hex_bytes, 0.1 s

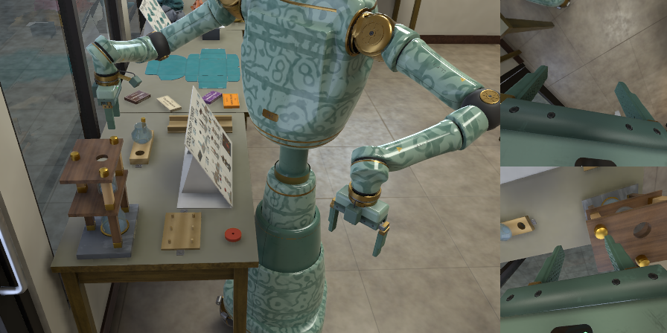R -390 697 1217, -1 100 0, 5 0 -100, 66. L 266 762 795, 0 100 0, 74 0 -67, 110. Base. Camera 1051, 2 58 82, 100 -3 0

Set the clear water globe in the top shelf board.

80C6F68617FB7F67C666B800800800800800800000800800800
